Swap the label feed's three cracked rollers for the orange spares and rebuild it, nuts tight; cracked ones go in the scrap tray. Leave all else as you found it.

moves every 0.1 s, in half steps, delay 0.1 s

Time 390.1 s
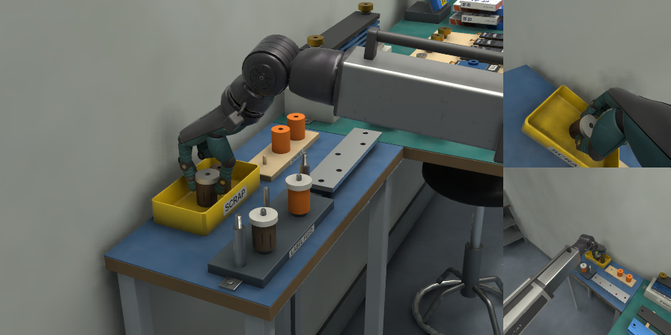C526 R477630503500600500413500549025t515527622i524567623m506566623r492529569l483531561e526583485

Rt501504499m500498499
Rt501503499i500497499r500500499l501500501
Rt500502500i500498500m500499500l500500501
R500500503500498500500t500501500i500500501m500500501r500500501
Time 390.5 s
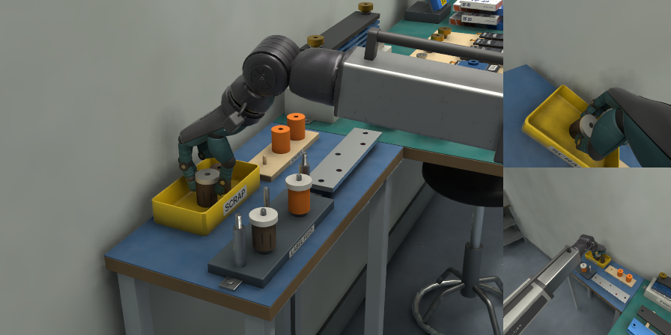C526 R477630503500600500413500549025t515526622i524567623m506566623r492529568l483531560e526583484

Rt499500500i500501500m500501500
Ri500501500m500501500
Rt500499500i500501500m500502500r500500499
Ri500501499m500502500
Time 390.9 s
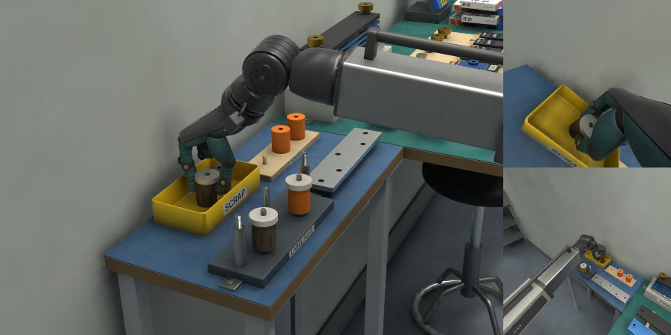C526 R477630503500600500412500548027t514525622i524568624m506567623r492529569l483531561e526583485

R501488501t500495500i500505499m500505500r499500500
R501470501t500492500i500508500m500509500r500501503l500500504
R501460501i500508500m500509500r500502505l500501506
R501462501
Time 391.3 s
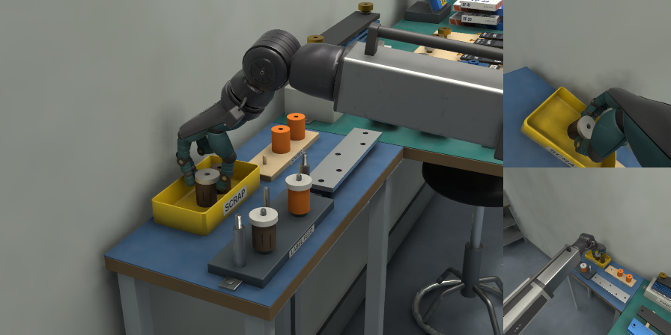C526 R477625503500600500412500548042t514519622i524576623m506576623r492530572l482531564e527579485

R505466509r499501503l500502504
R514470522r499500502l500501502
R530478543r500500502l500501502
R546488564r500500502l500500502
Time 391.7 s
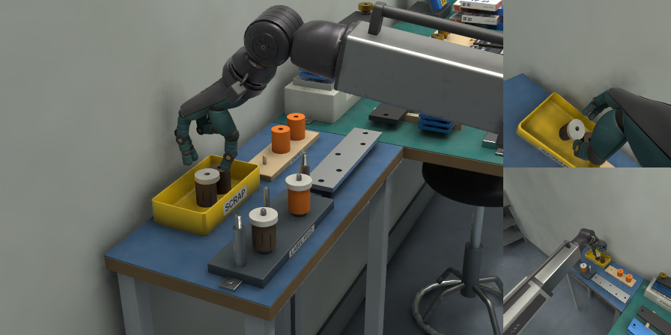C526 R481618508500600500412500548046t514517622i524578623m506578623r491531576l482532567e529573489

R558494577
R561498580r500500501
R562500581l500500502
R560498583500502500500
